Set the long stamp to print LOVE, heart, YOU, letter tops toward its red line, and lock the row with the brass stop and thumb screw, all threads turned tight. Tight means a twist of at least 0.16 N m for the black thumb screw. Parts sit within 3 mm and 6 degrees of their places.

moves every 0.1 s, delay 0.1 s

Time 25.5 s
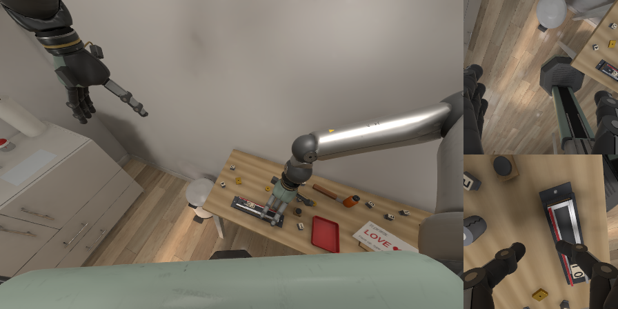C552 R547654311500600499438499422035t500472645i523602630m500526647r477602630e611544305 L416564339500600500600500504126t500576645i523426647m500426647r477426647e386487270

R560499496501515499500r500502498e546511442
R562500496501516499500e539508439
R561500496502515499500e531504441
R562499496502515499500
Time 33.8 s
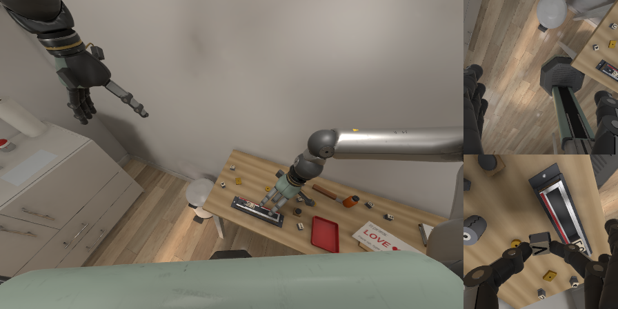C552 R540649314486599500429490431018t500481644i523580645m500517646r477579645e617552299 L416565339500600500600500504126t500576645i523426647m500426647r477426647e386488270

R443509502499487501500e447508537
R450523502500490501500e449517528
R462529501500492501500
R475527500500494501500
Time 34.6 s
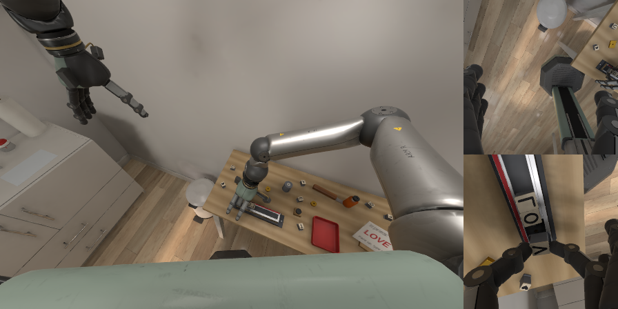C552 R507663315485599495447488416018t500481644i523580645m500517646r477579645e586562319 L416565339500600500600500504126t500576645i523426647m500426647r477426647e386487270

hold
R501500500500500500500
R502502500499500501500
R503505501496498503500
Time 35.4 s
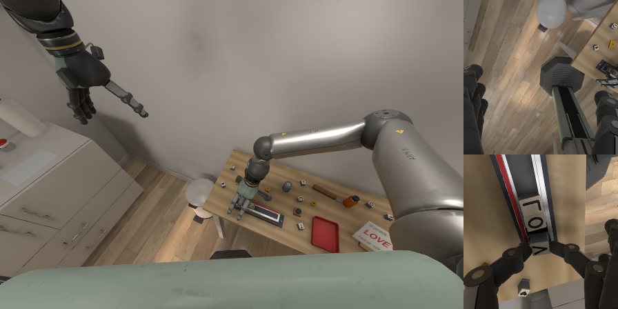C552 R508665316483598489451482415018t500481644i523580645m500517646r477579645e587563318 L416565339500600500600500504126t500576645i523426647m500426647r477426647e386488270

R501500500503500499500
R501501498507500497500
R501503495510500496500
R500505495512500495500
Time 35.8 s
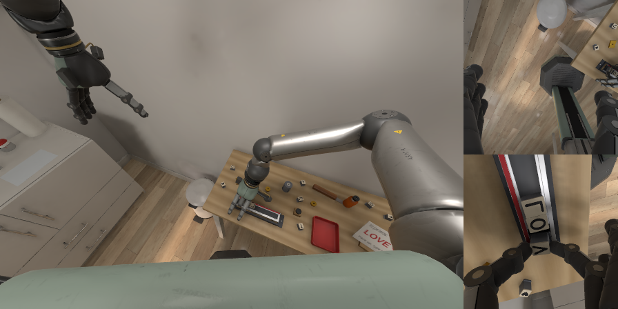C552 R508666316485599494451487414018t500481644i523580645m500517646r477579645e587564319 L416565339500600500600500504126t500576645i523426647m500426647r477426647e386488270

R501504495510500496500
R503501496505500498500
R507501496
R510501495
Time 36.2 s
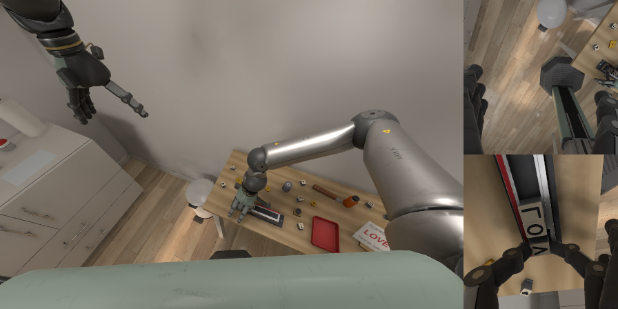C552 R509667315490599507450501413017t500481644i523580645m500517646r477579645e583564320 L416565339500600500600500504126t500576645i523426647m500426647r477426647e386488270

R512500494
R514500493
R511500494
hold
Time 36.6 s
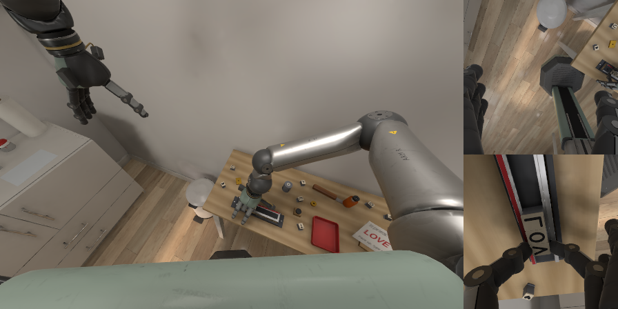C552 R513667313490599507450501413017t500481644i523580645m500517646r477579645e587564318 L416565339500600500600500504126t500576645i523426647m500426647r477426647e386488270

hold
hold
R501499499t500503499m500496499
Rt500501500m500499500
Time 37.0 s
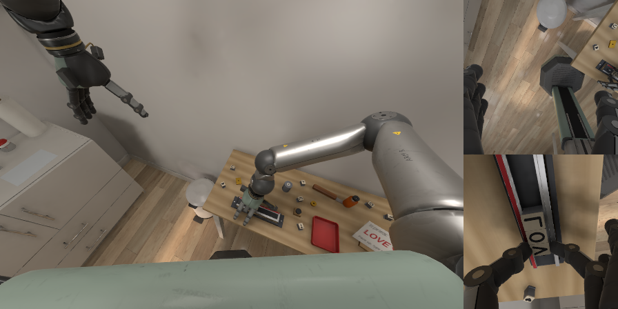C552 R514667312490599507450501413017t500481644i523580645m500517646r477579645e588564318 L416565339500600500600500504126t500576645i523426647m500426647r477426647e386488270

R501499499t500499500m500501500
R500498499
R500498499t500499500m500501500
R501496500500499500500t500498500e500495501
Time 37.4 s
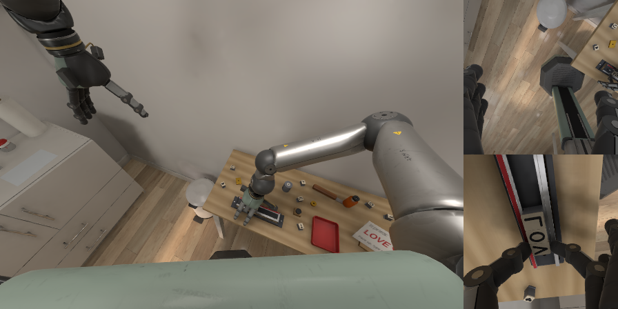C552 R514667312490599507450501413020t500480644i523580645m500518647r477579645e588564318 L416565339500600500600500504126t500576645i523426647m500426647r477426647e386488270

R505489500500495500500t500495500i500501499m500505500r500502499e503488500
R511483501501489499500t500493500i500512493m500507500r500512493
R524487503502477497500i500516490r500514492
R536495504502465496500i500516490r500514492
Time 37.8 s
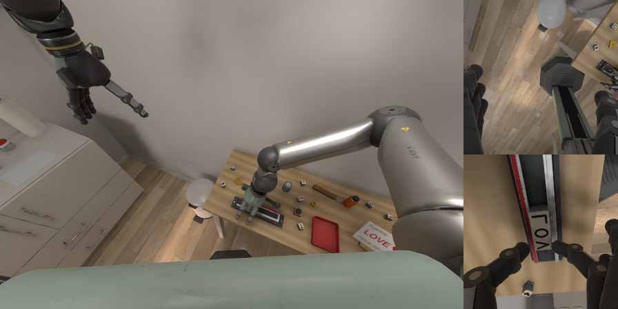C552 R517663313490599506458502409028t500476645i523582643m500522647r477582644e590559318 L416565339500600500600500504126t500576645i523426647m500426647r477426647e386488270

R543498505501460495500i500513491r500512491
R543498505501459495500i500508493
R543498506501457495500i500505496r500504497e529485483
R542498505501458496500i500503497e526485482 Le502500503
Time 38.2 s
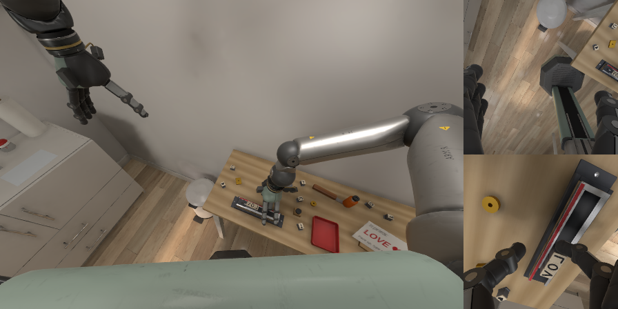C552 R534661315494600504514505401035t500473645i523600631m500526647r477596635e603554311 L416565339500600500600500504126t500576645i523426647m500426647r477426647e386488270

R542498505501458496500e526488481
R542499505500458496500r500504497e527499476 Le503500502
R542498505499458496500i500503497r500504496e526501475
R542498505499458496500r500504496e523501476
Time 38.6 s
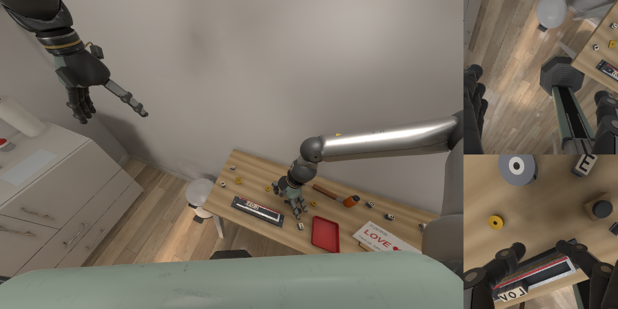C552 R553660318497600502571504430035t500473645i523600631m500526647r477599633e616549301 L416564339500600500600500504126t500576645i523426647m500426647r477426647e386487270

R542500506499458496500e521502477
R539502505498460497500
R531506504499467498500
R522510502499477498500
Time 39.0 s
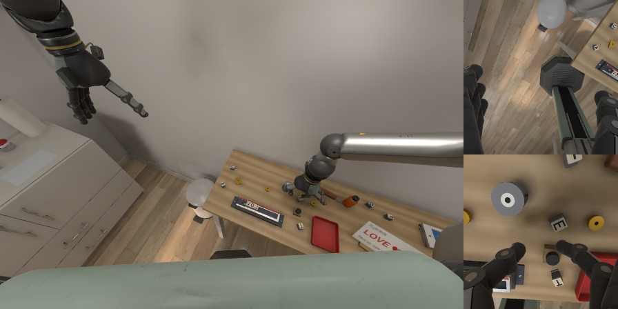C552 R571661321501600500599499485035t500473645i523600631m500526647r477602629e625550290 L416564339500600500600500504126t500576645i523426647m500426647r477426647e386487270

R511506500500488498500e502505497
R503501500
R500500499500500500500
hold
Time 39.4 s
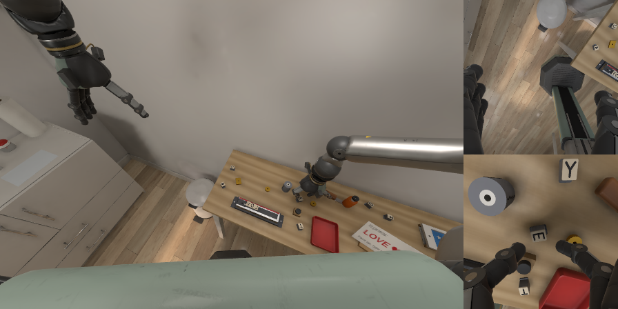C552 R577664321503600500600497507035t500473645i523600631m500526647r477602629e626552287 L416565339500600500600500504126t500576645i523426647m500426647r477426647e386488270

R499499499
R499501499t500501500i500502498m500498500
R500510498m500497499
R500519497t500505499i500500499m500492498r500497503
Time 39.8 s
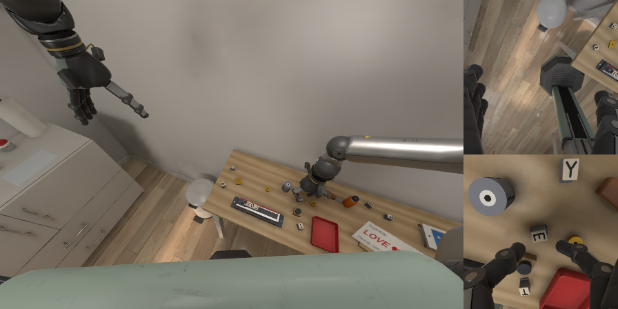C552 R577665322503600500600497506035t500473645i523600631m500526647r477602629e626552287 L416565339500600500600500504126t500576645i523426647m500426647r477426647e386488270

R500518498t500502500i500503497m500499500r500501500
R500513498t500502500i500503497m500496500r500499501
R500508499t500500501i500502498m500503501r500501499
R500505499i500502498
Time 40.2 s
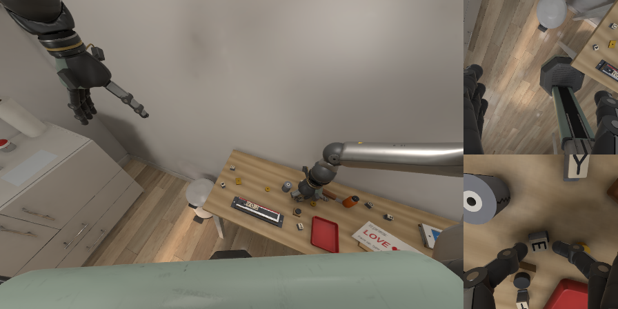C552 R577672321503600500600497506028t500475644i523598633m500522646r477602629e625555289 L416565339500600500600500504126t500576645i523426647m500426647r477426647e386488270

R499502499r500503497
Ri500503498
hold
Ri500504497
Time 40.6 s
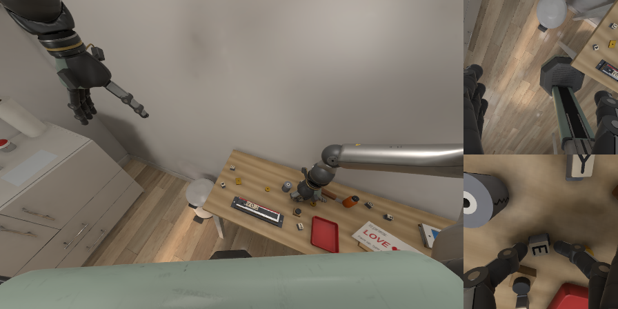C552 R577674321503600500600497506030t500475645i523597634m500523646r477600631e625556290 L416565339500600500600500504126t500576645i523426647m500426647r477426647e386488270

Ri500505496
hold
R501500499
hold
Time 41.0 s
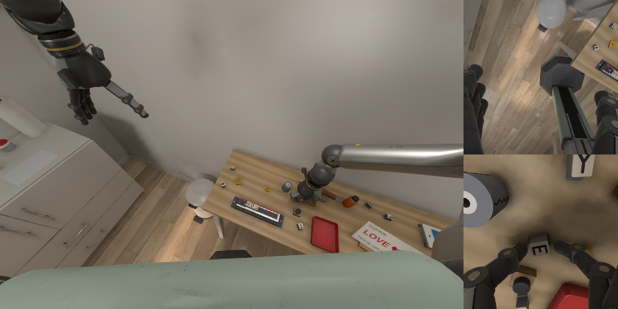C552 R577674321503600500600497506030t500475645i523601630m500523646r477600631e625556289 L416565339500600500600500504126t500576645i523426647m500426647r477426647e386488270

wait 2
Rt500504500m500497500r500502498
Rt500506500m500493500
R500498499m500490500
Rt500506500m500495500r500503497
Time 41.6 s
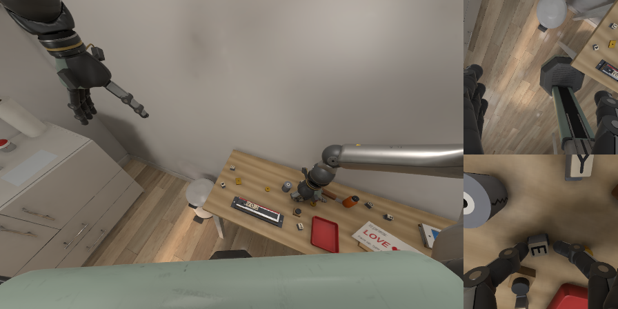C552 R577674321503600500600497506026t500477645i523603629m500521646r477600632e625556289 L416565339500600500600500504126t500576645i523426647m500426647r477426647e386488270

Rt500506500m500495500
Rt500503499i500499501m500496499r500503497
Rt500505497i500496503m500491496r500501499
Rt500506497i500494505m500489495r500496503
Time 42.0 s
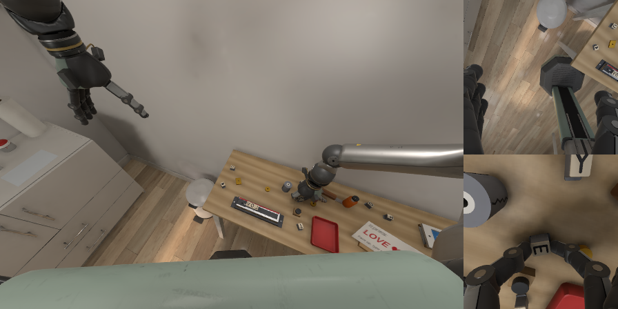C552 R577674321503600500600497506019t500481646i523603629m500518647r477599632e625556289 L416565339500600500600500504126t500576645i523426647m500426647r477426647e386488270

Rt500508498i500494505m500488496r500494505
Rt500508498i500494505r500494505
Ri500494505r500496503
Ri500493505
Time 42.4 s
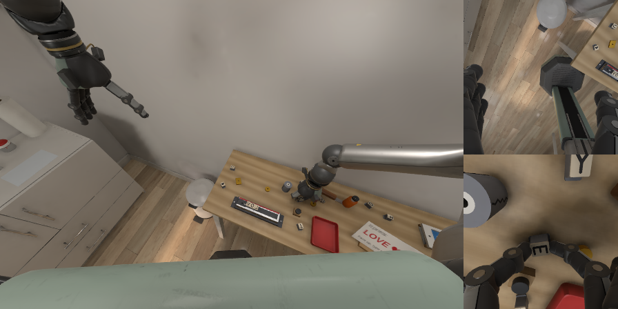C552 R577674321503600500600497506017t500481645i523596634m500516647r477592638e625556289 L416565339500600500600500504126t500576645i523426647m500426647r477426647e386488270

Ri500493505r500498501
hold
Ri500496503
Ri500498501r500497502
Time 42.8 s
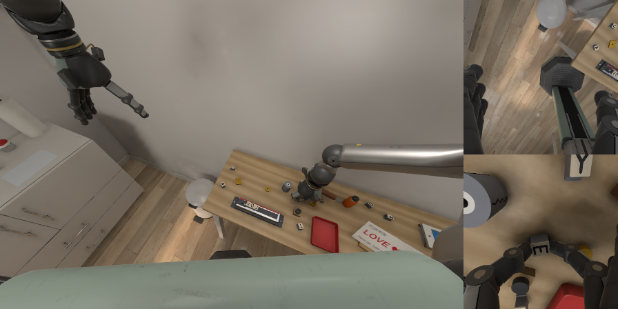C552 R577674321503600500600497506017t500481645i523589640m500517647r477589640e625556289 L416565339500600500600500504126t500576645i523426647m500426647r477426647e386488270

R498492499500501500500r500495503
R495480499500504499500i500501499
R485471499501512499500
R471467498501523499500
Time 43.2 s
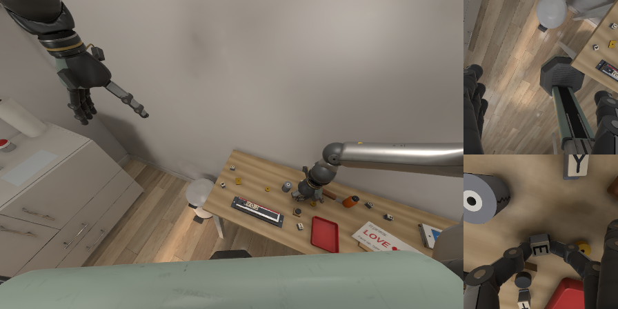C552 R576670321503600500600497504017t500481645i523584643m500517647r477585642e625555289 L416565339500600500600500504126t500576645i523426647m500426647r477426647e385488270

R462472497500532498500e477492528
R459485496499536497500r500498501e470496535
R457493497499538498500
R457498496499538498500
